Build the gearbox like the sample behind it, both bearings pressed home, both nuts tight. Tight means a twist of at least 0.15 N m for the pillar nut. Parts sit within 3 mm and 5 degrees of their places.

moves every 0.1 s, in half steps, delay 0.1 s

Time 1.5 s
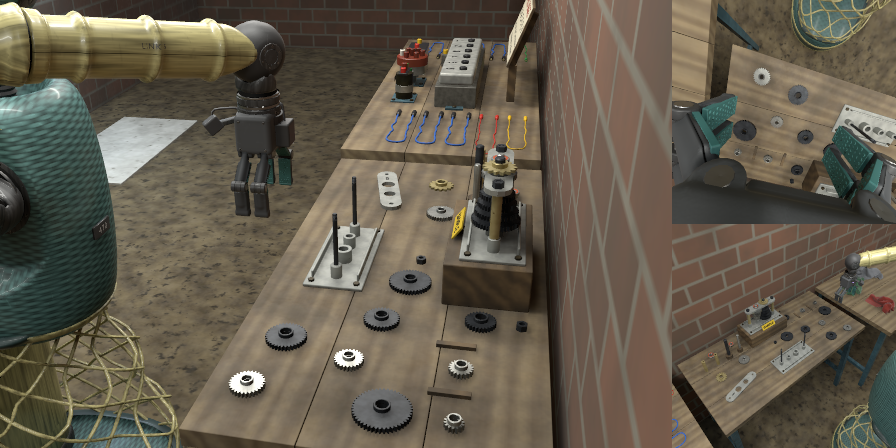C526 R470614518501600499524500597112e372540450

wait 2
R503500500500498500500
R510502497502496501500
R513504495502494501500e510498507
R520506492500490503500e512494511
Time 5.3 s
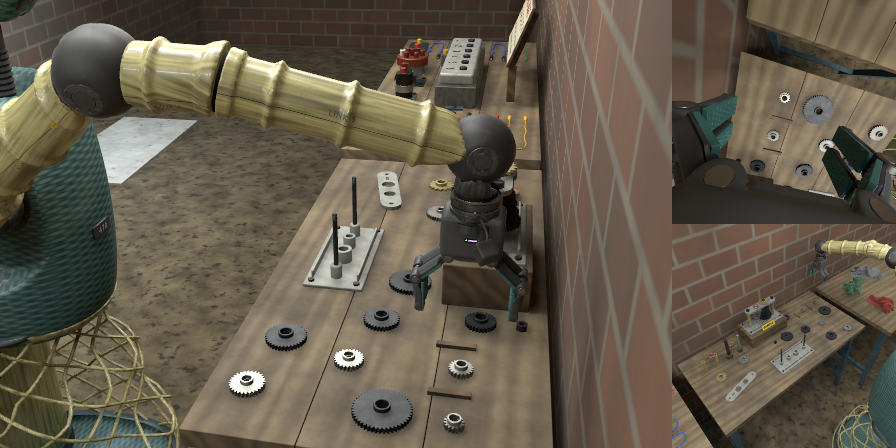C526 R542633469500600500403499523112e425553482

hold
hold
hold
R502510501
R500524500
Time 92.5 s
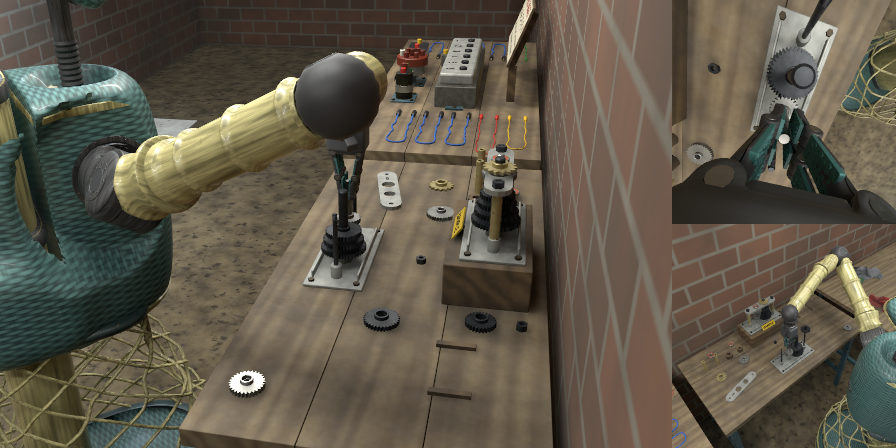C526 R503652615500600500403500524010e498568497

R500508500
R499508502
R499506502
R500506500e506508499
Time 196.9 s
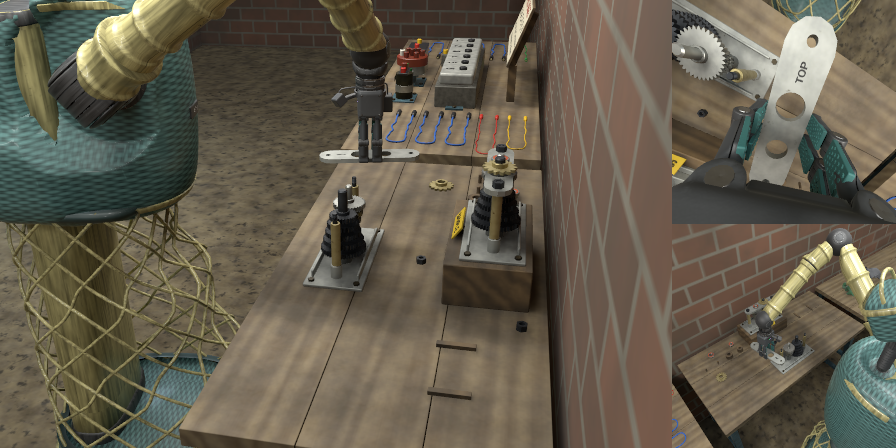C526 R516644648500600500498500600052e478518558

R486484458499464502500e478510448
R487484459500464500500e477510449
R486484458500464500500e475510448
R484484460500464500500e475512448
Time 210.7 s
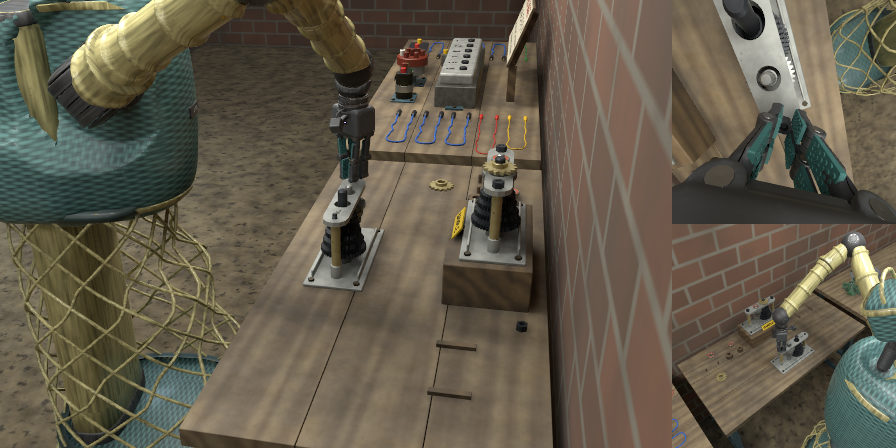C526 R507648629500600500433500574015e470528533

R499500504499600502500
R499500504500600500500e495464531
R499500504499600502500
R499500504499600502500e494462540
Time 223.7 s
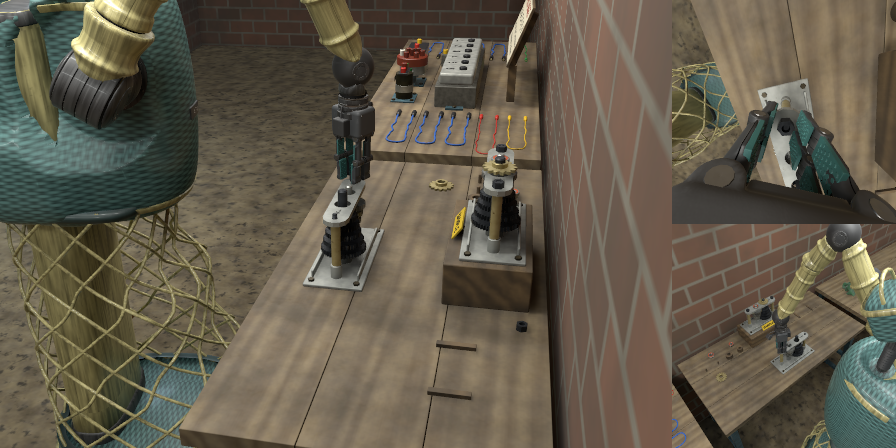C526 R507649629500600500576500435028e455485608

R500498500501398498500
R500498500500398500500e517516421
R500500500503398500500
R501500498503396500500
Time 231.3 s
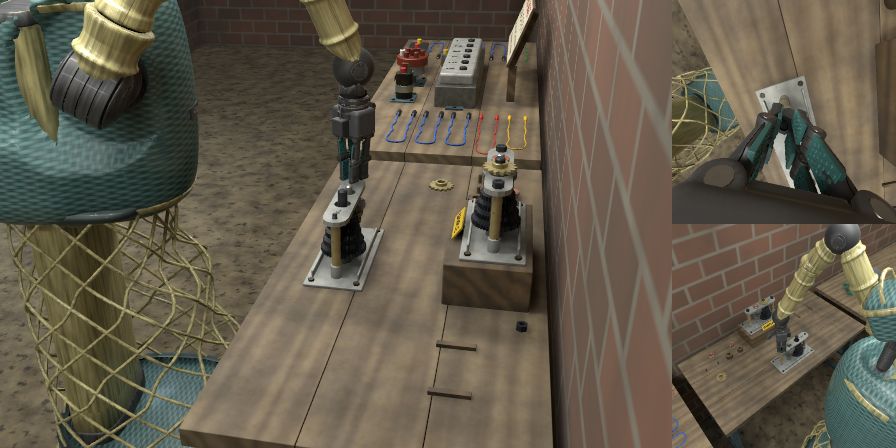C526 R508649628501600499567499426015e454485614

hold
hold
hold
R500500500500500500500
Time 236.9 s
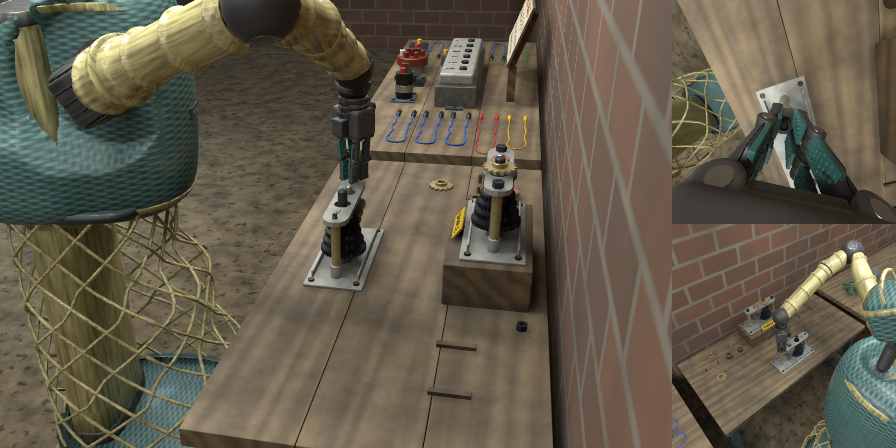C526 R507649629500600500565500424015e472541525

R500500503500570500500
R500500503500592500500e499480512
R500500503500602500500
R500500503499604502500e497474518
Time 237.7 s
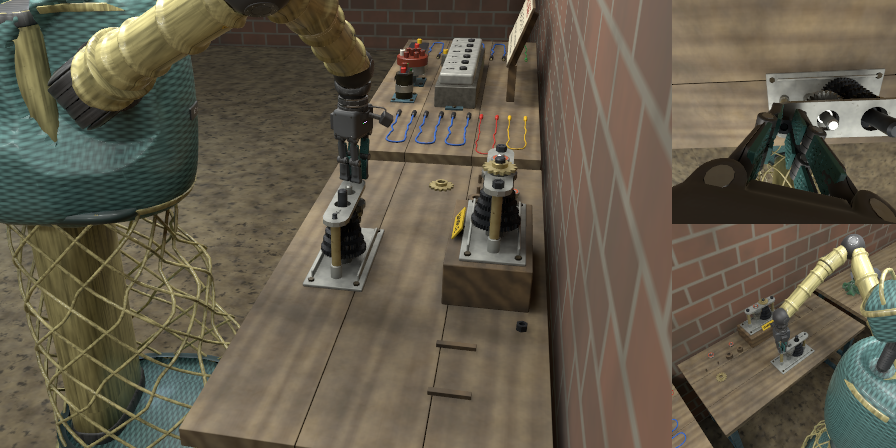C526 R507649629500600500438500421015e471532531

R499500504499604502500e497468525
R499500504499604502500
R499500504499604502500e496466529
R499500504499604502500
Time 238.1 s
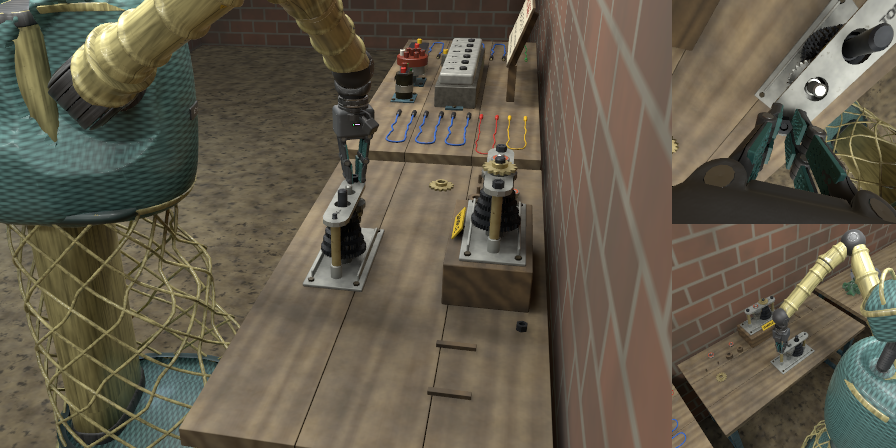C526 R507649629500600500401500489015e470524536

R499500504499604502500e495462535
R498500506499604502500
R498500506500606500500e493456544
R498500506500608500500
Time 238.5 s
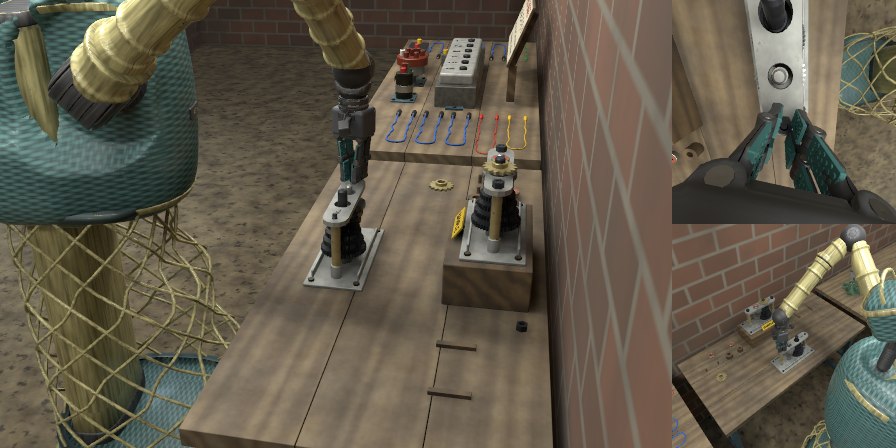C526 R507649629500600500423500564015e468516544

R498500506499610502500e490454556
R498500506499608502500
R497500508499608502500e487452570
R497500508499608502500e488452575
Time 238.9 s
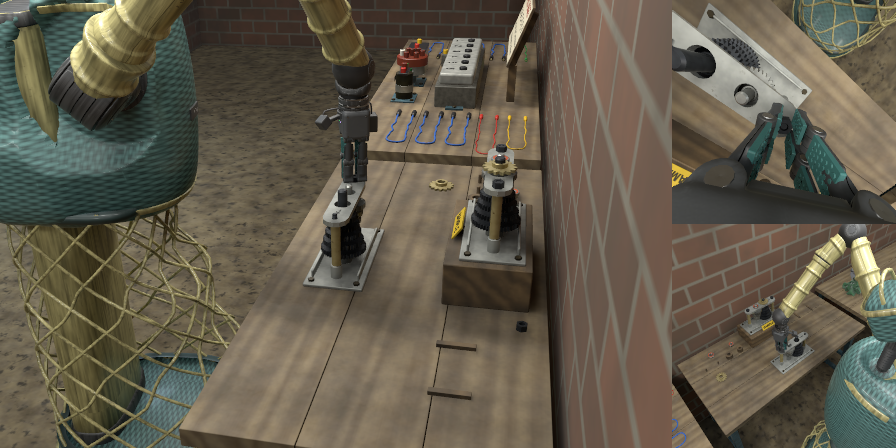C526 R507649629500600500496500600015e466505556

R497500508499610502500e487452581
R495500507499608502500e484456584
R495502507499608502500e482460588
R494502508499608502500e484466589
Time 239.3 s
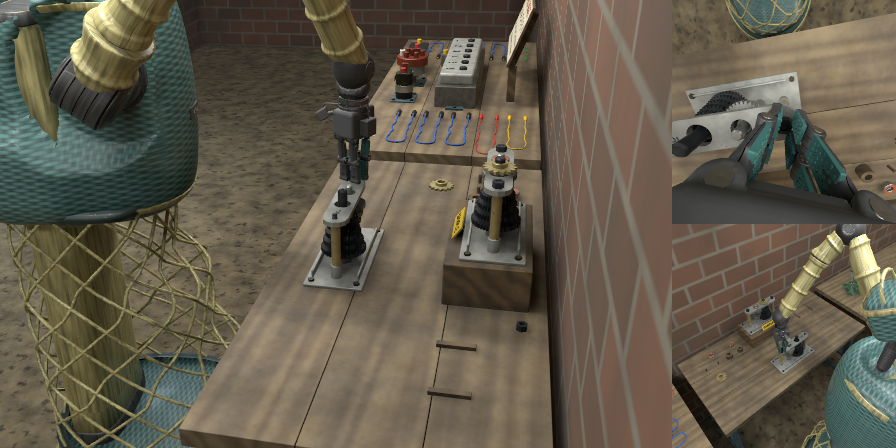C526 R507649628500600500571500570015e462495573

R494502508499610502500e485470590
R494502508499608502500e485476587
R494502508499608502500
R494502508500610503500
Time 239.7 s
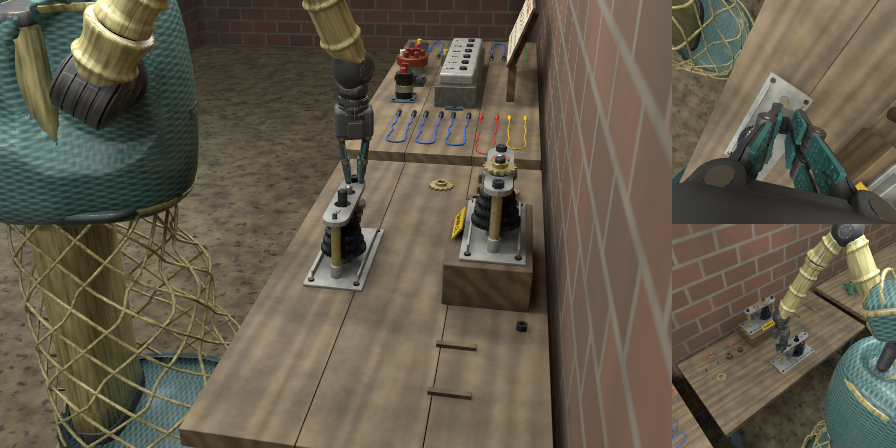C526 R507649628501600500600499494015e458488592

R494502508500600503500e489490571
R493502510499578504500e491494565
R493502510500552503500e492498556
R493502510500524503500
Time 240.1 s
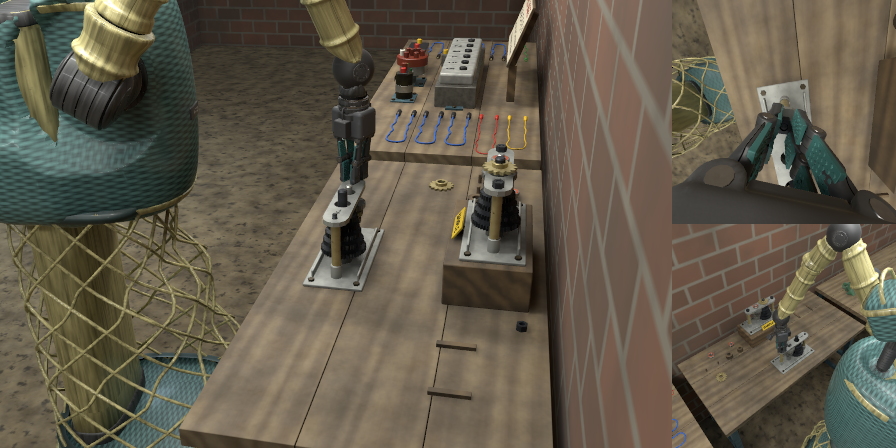C526 R508649628501600500577500436015e455485608

hold
R494502508502500501500
hold
hold
R499498502500500500500
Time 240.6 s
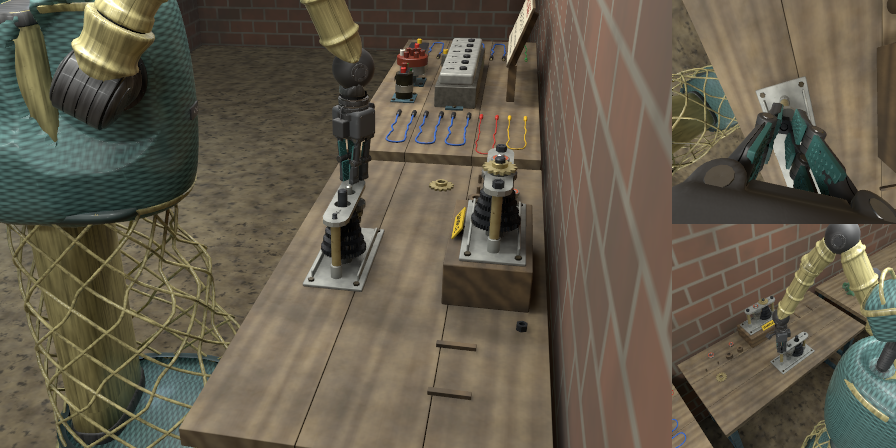C526 R508649628501600500569499428015e454485613

hold
hold
hold
R500500500500500500500
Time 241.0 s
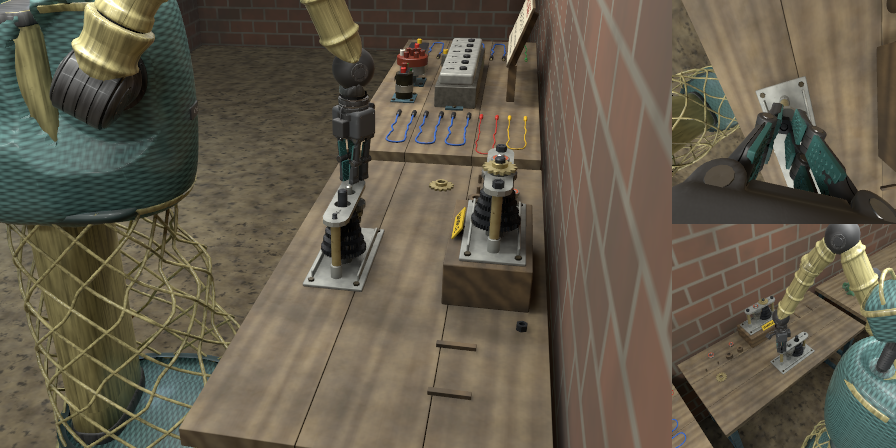C526 R508649628501600500569499428015e454485613

hold
hold
hold
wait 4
R500500500500500500513
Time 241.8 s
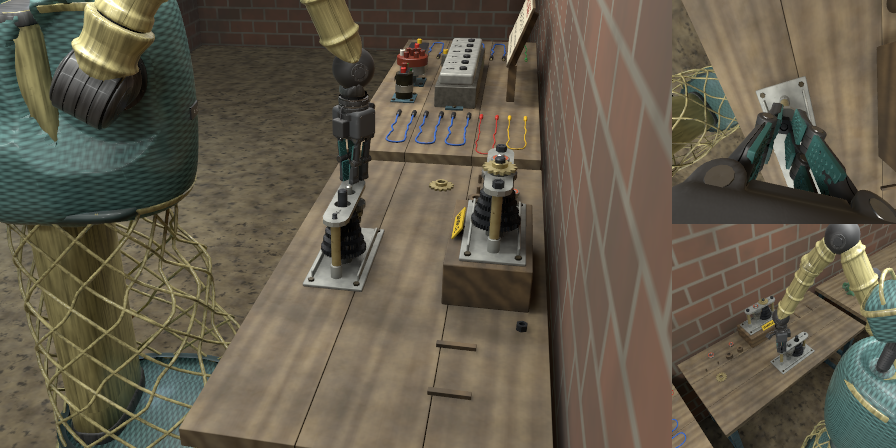C526 R508649628501600500569499428015e454485612

hold
hold
hold
hold
R498500503502482501500
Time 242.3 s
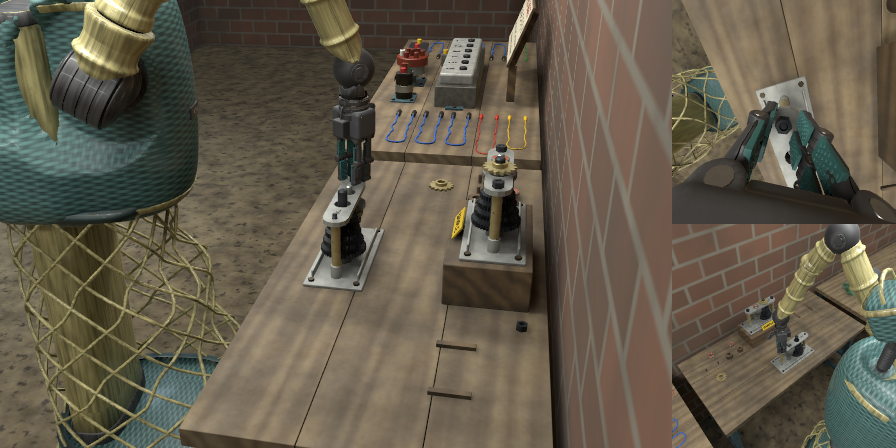C526 R508649628501600500569499428028e454485612

R494502508502458501500
R495502507500434500500
R499500504501412498500e513508440
R500498503501400498500
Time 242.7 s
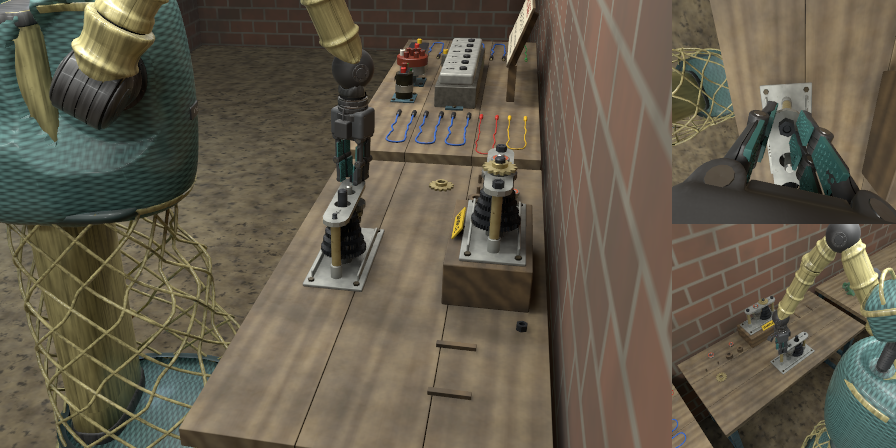C526 R507649629500600500587500451028e456486608

R500498500503398500500e515514420
R500498500503398500500
R500500500501398498500e519524415
R500500500501398498500
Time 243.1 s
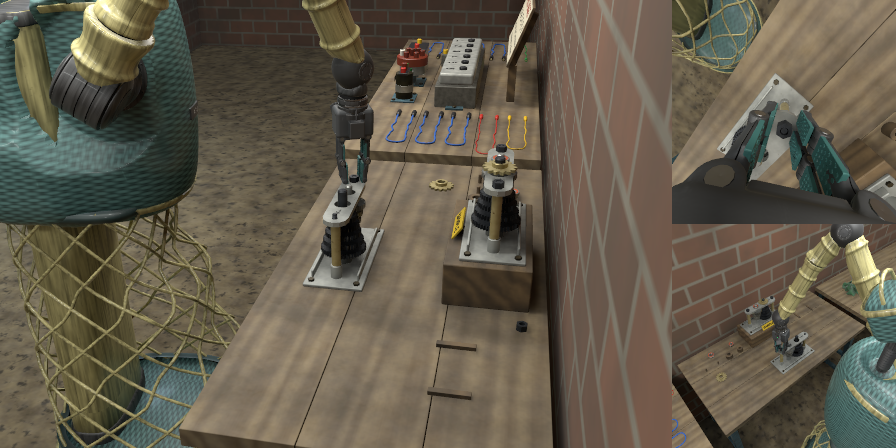C526 R507649629500600500596500527028e459489591

R501500498500398500500
R501498498500398500500e517538417
R500498500501398498500
R500500500503398500500e518544419
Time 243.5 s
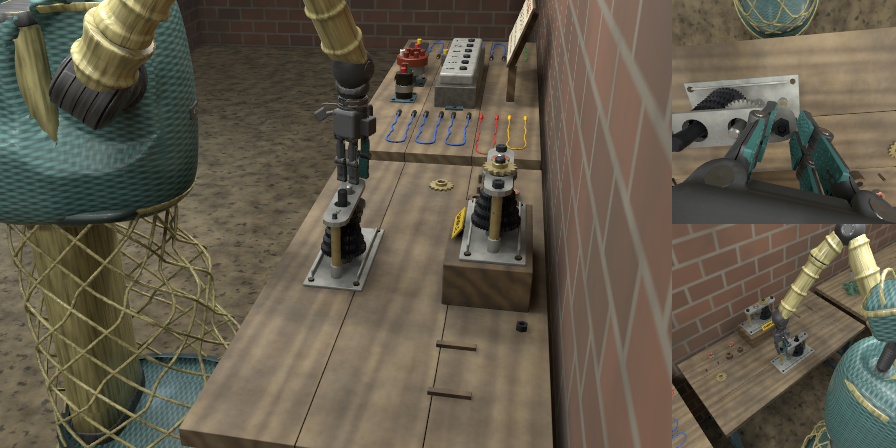C526 R507649629500600500548500587028e463496573

R500500500500398500500e518550422
R500500500500398500500
R500500500501398498500e513548436
R500500500501398498500
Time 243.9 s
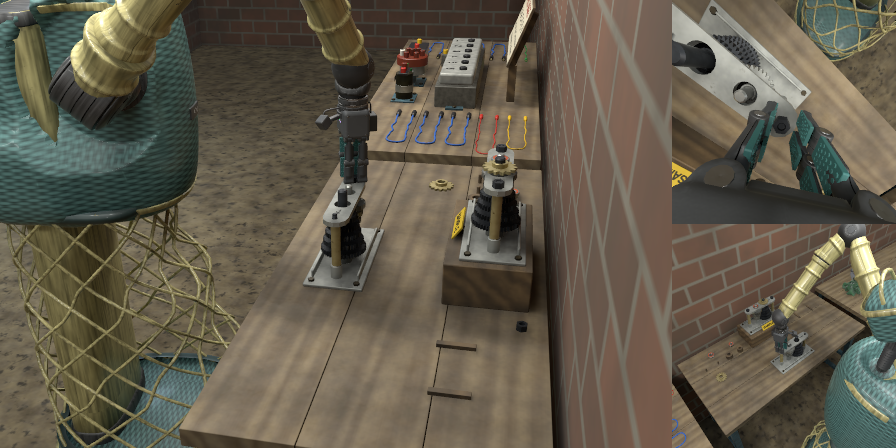C526 R507649629500600499472500596028e466506556

R500500500500398500500e511546449
R502500501500398500500
R502500501503398500500e506544453
R499500502503396500500e507544459
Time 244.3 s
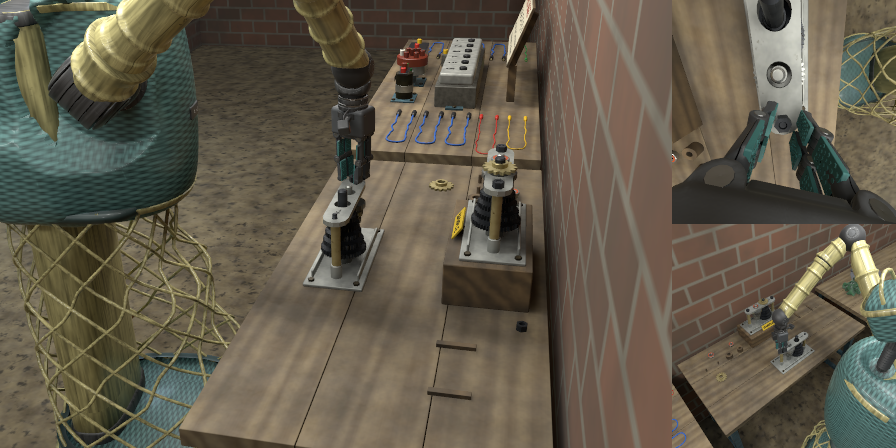C526 R507649629500600499412500548028e469516544

R498500499500396500500e508542464
R500500500500398500500
R502500501501398498500e505536472
R500500500501398498500
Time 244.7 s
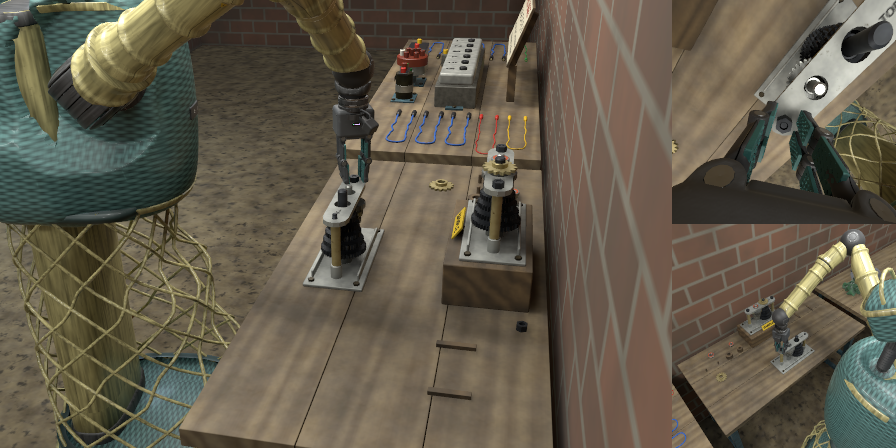C526 R507649629500600500404500471028e470525536

R498500499500398500500e505534476
R499500502500396500500
R500500503501396498500e503532478
R500500500501398498500
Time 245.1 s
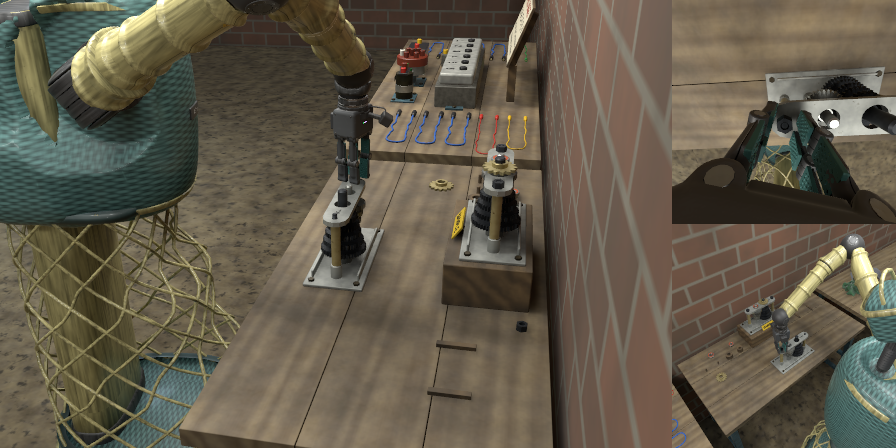C526 R507649629500600500454500411028e471532531

R498500499500398500500e504530481
R500498500500396500500
R502500501500398500500e505528486
R500500500500418500500
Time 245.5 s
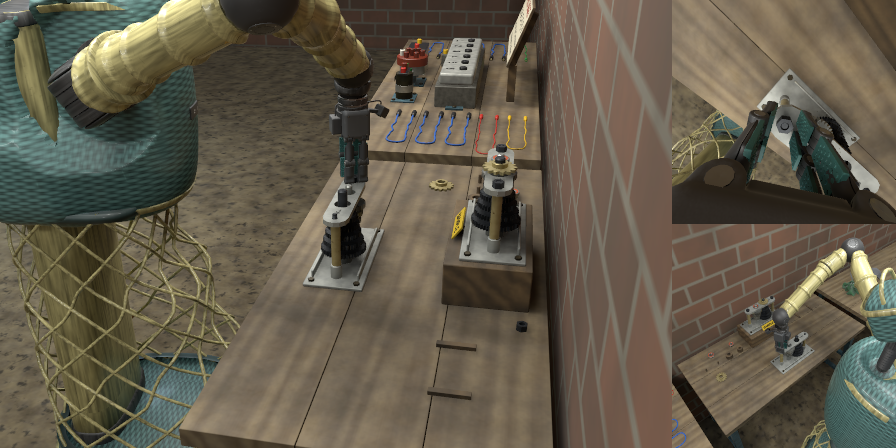C526 R507649629500600500531500405028e472538527

R500502500502446501500
R499502502500472500500
R499500502500490500500
hold
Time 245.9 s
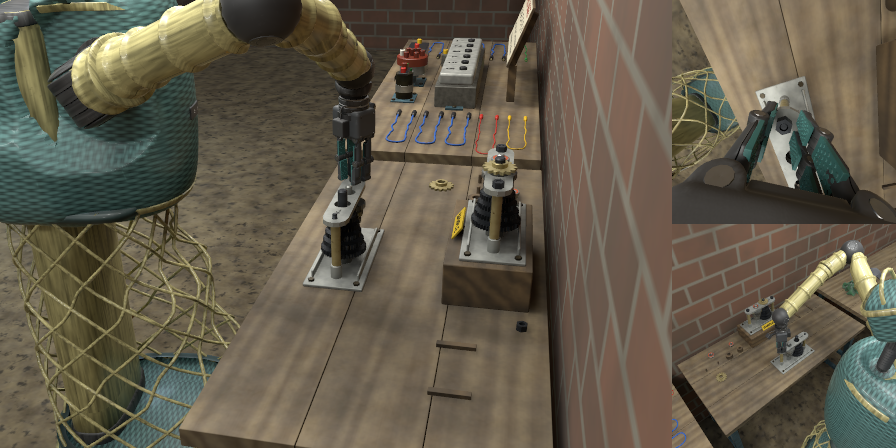C526 R507650629500600500569500428028e472541526

R500498500500500500472
R500500500
hold
hold
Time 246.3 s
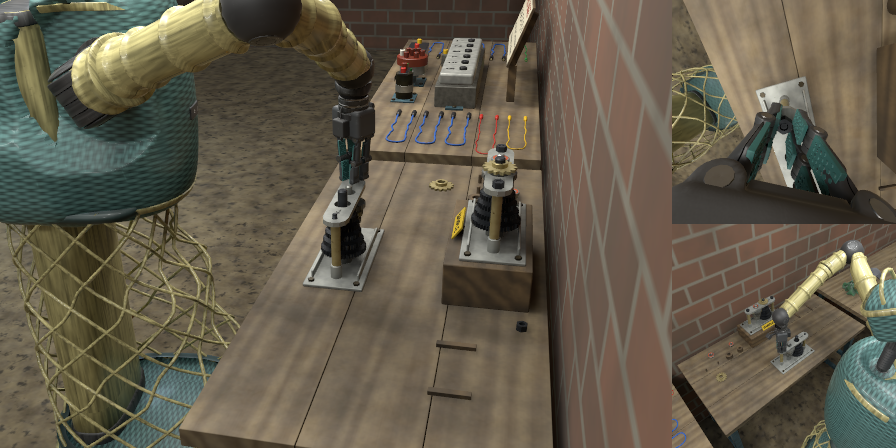C526 R507649629500600500570500429018e472541525

hold
R500500503500516500500
R500500503500536500500e499496502
R500500503500560500500
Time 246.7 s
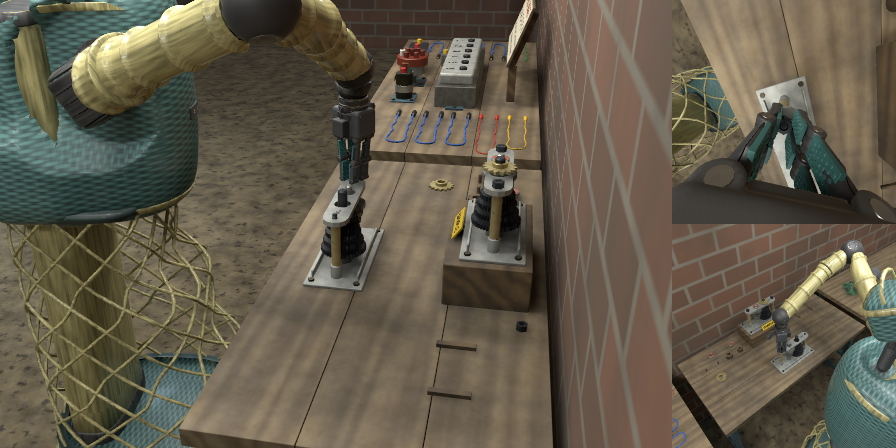C526 R507649629500600500566500425016e472541526

R499500502500584500500e497482508
R500500503500596500500
R500500503500598500500e498476513
R500500503500598500500
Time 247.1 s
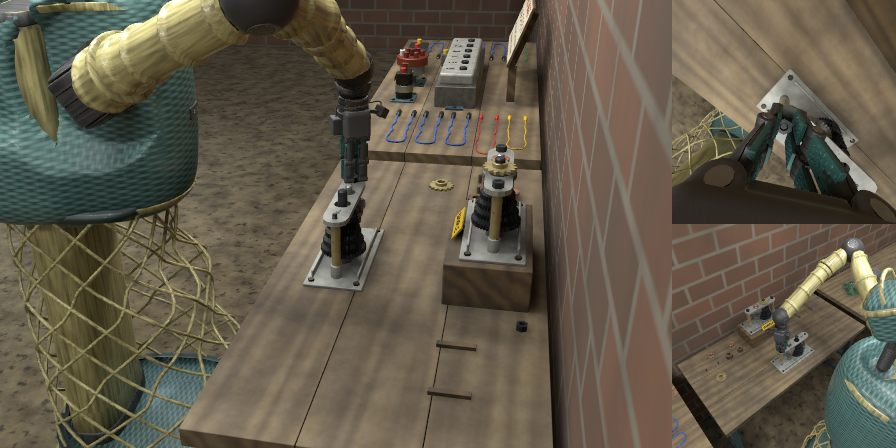C526 R507649629500600500514500401016e472537528

R499500504500598500500e497474518
R499500504499598502500
R499500504499598502500e498474520
R499500504500598500500
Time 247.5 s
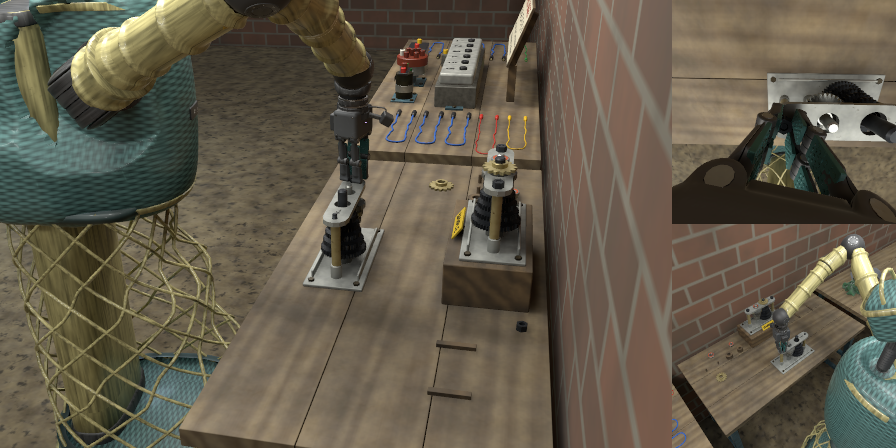C526 R507649629500600500443500418016e471531531

R499500504500596500500e497470525
R499500504499584502500
R499500504499566502500e499478519
R499500504500554500500
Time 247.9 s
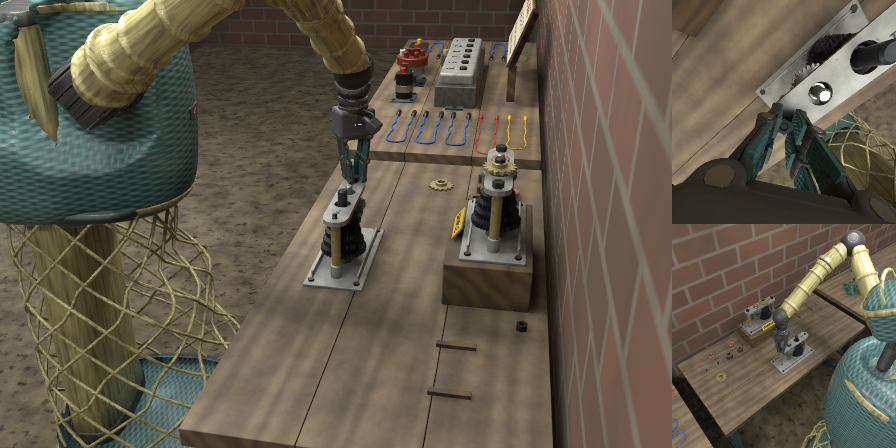C526 R507649629500600500405500467016e470525536

R499500504500550500500
R499500504500552500500e498482516
R499500504500552500500
R499500504500550500500
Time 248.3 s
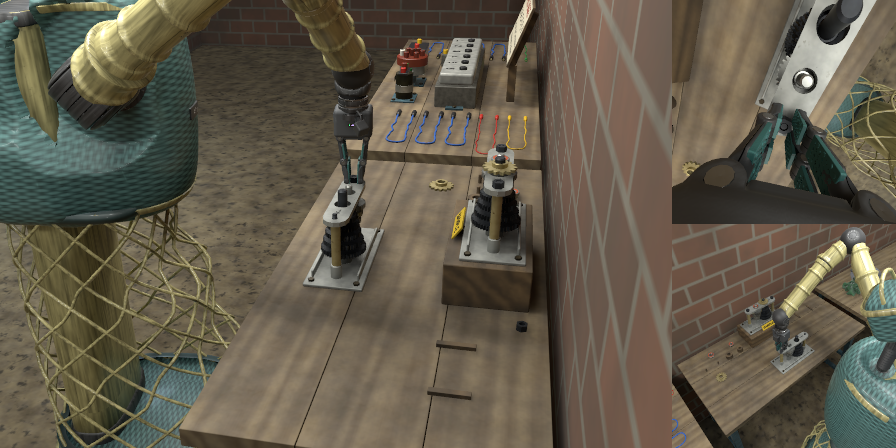C526 R507649629500600500401500515015e469521540

R499500504500550500500e497482518
R498500506499552502500
R498500506500552500500
R498500506502552501500e496480519
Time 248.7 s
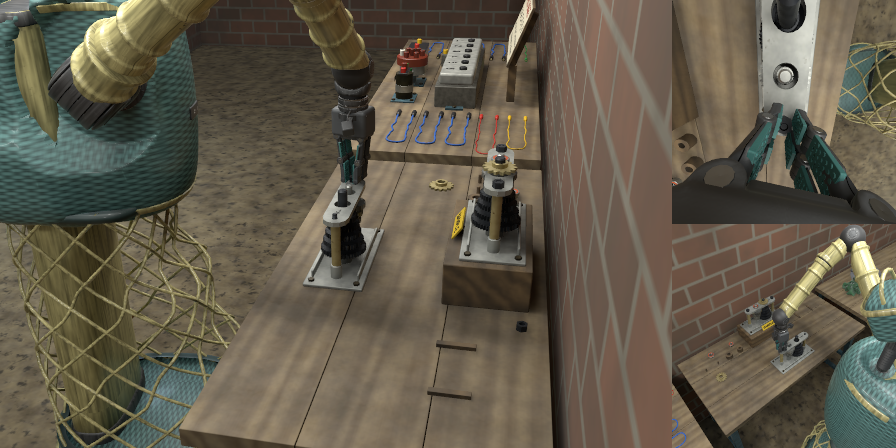C526 R507649629500600500412501547015e469516544

R498500506502552501500
R498500506500550500500e497482522
R498500506500550500500
R498500506502552501500
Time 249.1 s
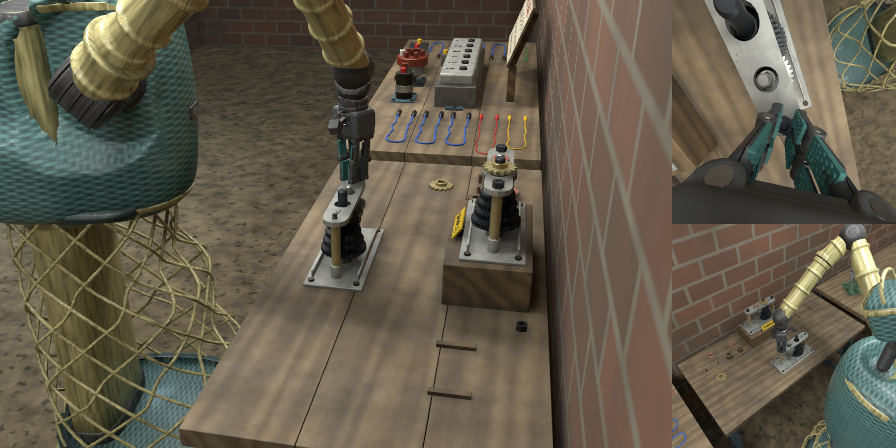C526 R507649629500600499440501580015e468511549

R498500506502552501500
R498500506500552500500e496480529
R498500506499552502500
R498500506502550501500
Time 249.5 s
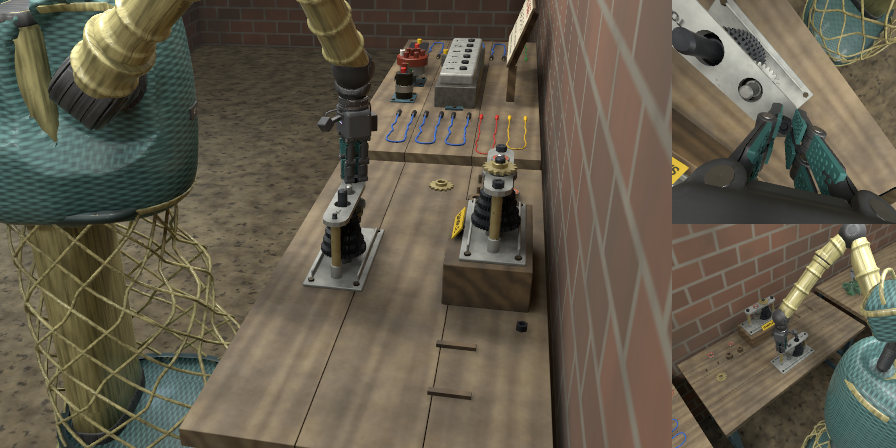C526 R507649629500600499476501597015e466506555

R497500508502550501500
R497500508500552500500e495478535
R497500508500552500500e495480535
R497500508502544501500e495482531
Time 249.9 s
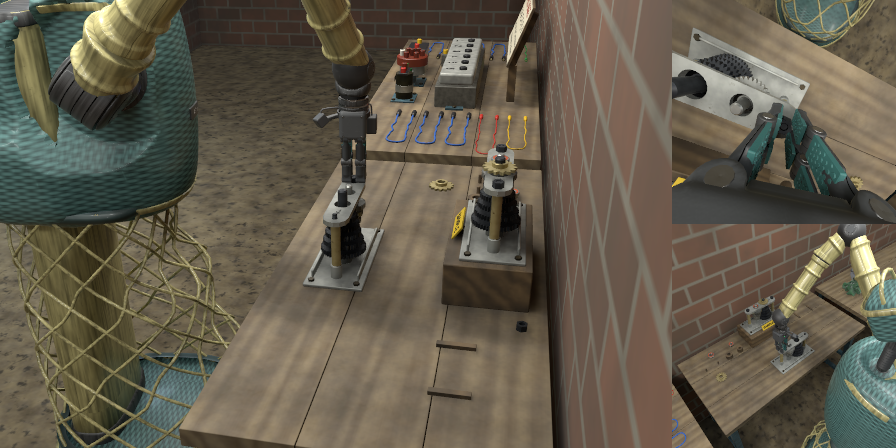C526 R507649629500600499515501599015e465501563

R497500508502532501500e497488525
R497500508502518501500
hold
R497500508502502501500
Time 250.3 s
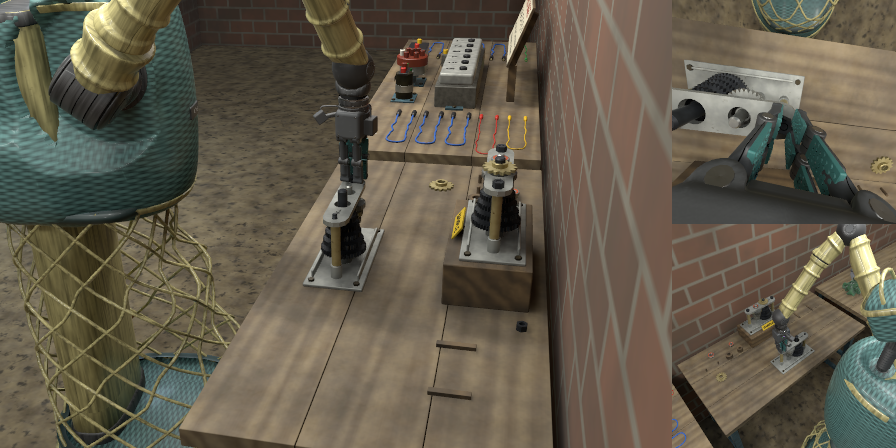C526 R507649628500600500539500592015e464498568

hold
R499500502500500500500
hold
hold
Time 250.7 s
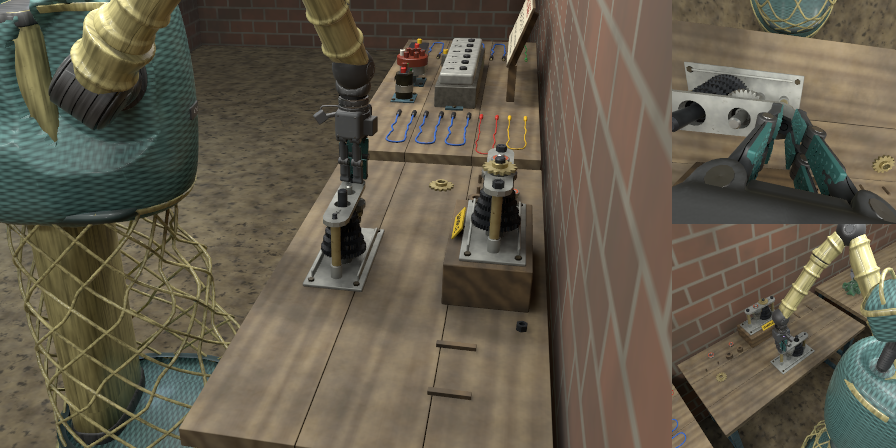C526 R507649628500600500540500592015e464498568

hold
hold
R500500500
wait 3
R500500500500500500513
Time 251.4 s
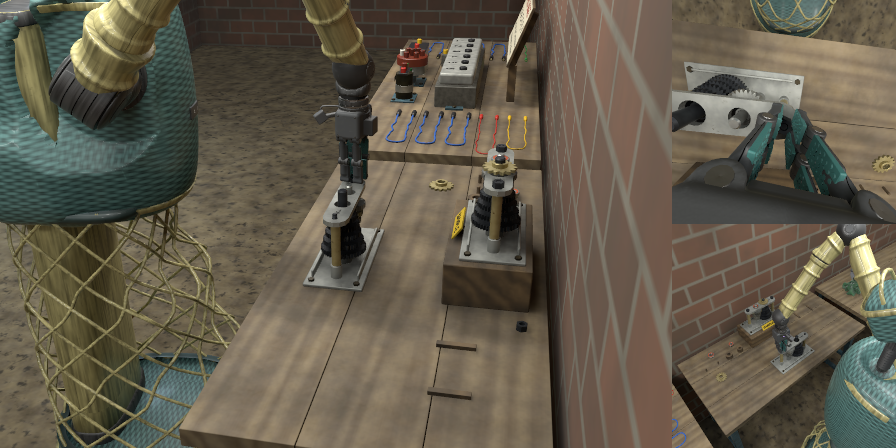C526 R507649628500600500540500592015e464498568

hold
hold
hold
R499500502500492500500
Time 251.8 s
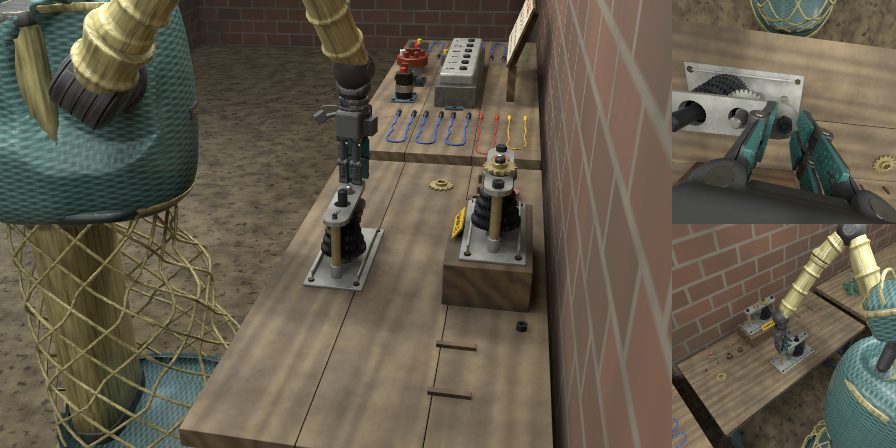C526 R507649628500600500540500592028e464498568

R498500506502474501500
R498500506502452501500e509524463
R499500502500428500500e513534448
R500500500501412498500
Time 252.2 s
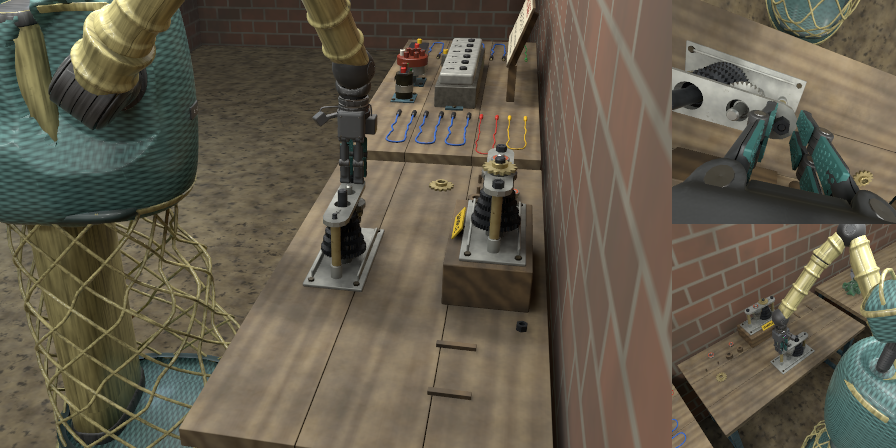C526 R507649629500600500521500598028e465501564

R500500500501406498500e511544439
R500500500501414498500
R500500500500438500500
R500500500500464500500e507518480
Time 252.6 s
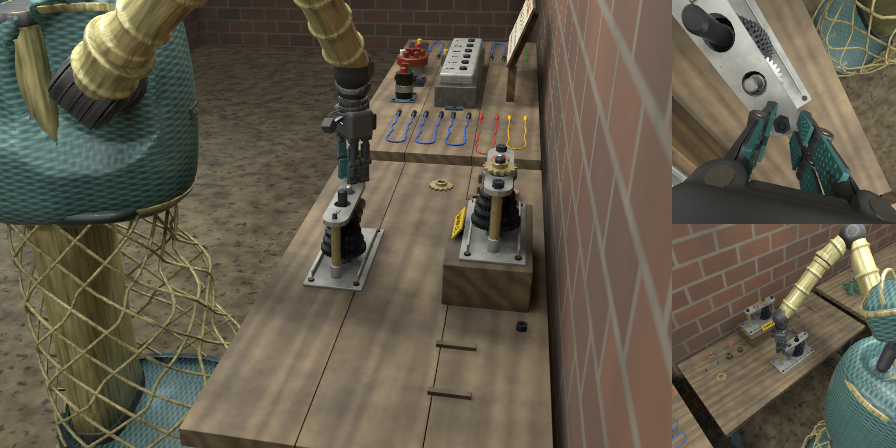C526 R507650629500600500450500587028e467510551

R499500502500484500500
hold
hold
R499500502500500500472
